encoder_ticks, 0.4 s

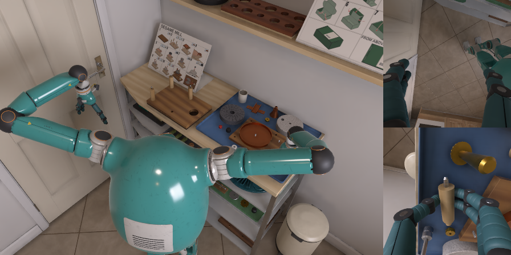R joints 76 118 -97 116 -85 50 120, 301 -539 25, 15 -4 -99, 29 96 1, 19, tips 0 -18 145, 12 18 146, -12 18 146. L joints 80 121 -49 131 -57 94 -74, 252 378 239, 0 -1 -100, -35 -94 1, 126, tips 0 75 145, 12 -74 147, -12 -74 147. Torso joints 481. Base. Camera -645 -230 1198, 68 11 -73, 16 -99 0
2907,3395,946,3368,1077,2612,3408,19,0,-18,145,12,18,146,-12,18,146,2955,3425,1486,3543,1399,3113,1203,126,0,75,145,12,-74,147,-12,-74,147,481,0,0,2048

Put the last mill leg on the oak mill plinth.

2998,3405,966,3404,1109,2709,3299,4,0,9,131,12,-3,138,-12,-5,136,2952,3421,1485,3542,1397,3113,1204,126,0,75,145,12,-74,147,-12,-74,147,482,0,0,2048
